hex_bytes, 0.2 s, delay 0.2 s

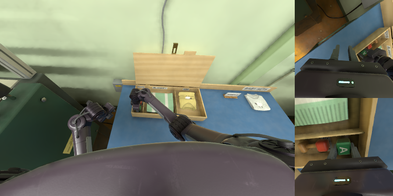R -78 742 371, 0 100 2, -8 2 -100, 39. L -243 620 275, 3 93 37, 64 -31 71, 28. Base. Head -6 57. Camera 784, 0 84 54, 100 0 0

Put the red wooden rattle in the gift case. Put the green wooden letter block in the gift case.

7FF804833800800800B1F800800800800800800BF5800800800800800
